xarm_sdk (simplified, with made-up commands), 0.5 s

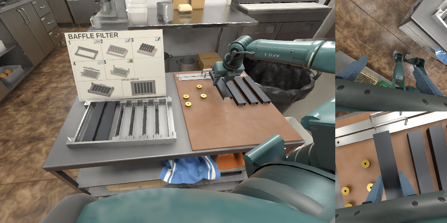R 483 -544 80, 32 -14 -94, -41 -91 0, 35. L 337 277 239, 0 1 -100, 0 -100 -1, 110. Base. Head -30 46. Camera 99 -40 492, 60 -35 -72, -50 -87 0
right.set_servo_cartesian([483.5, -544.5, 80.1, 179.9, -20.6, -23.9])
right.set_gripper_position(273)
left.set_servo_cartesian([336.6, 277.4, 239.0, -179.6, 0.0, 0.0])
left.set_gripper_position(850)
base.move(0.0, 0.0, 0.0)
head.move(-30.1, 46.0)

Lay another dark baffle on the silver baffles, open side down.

right.set_servo_cartesian([491.5, -424.2, 86.4, 179.8, -20.5, -24.6])
right.set_gripper_position(0)
left.set_servo_cartesian([336.6, 277.4, 238.9, -179.6, -0.1, 0.0])
base.move(0.0, 0.2, 0.0)
